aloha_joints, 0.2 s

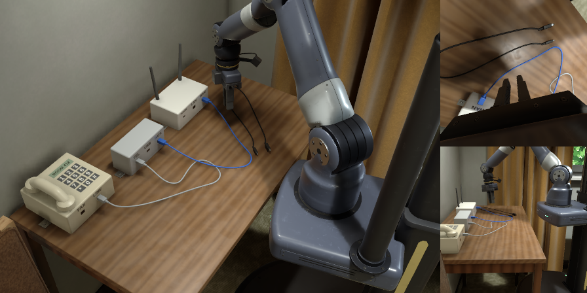R joints 41 50 81 3 59 -79, 408 -292 872, -10 15 -98, -58 79 18, 17. Torso joints 523. Camera 64 867 1842, 22 -69 -69, -95 -32 2
[0.722, 0.871, 1.418, 0.059, 1.030, -1.387, 0.15, 0.523]

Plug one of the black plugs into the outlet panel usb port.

[0.706, 0.857, 1.461, -0.010, 1.081, -1.644, 0.15, 0.523]
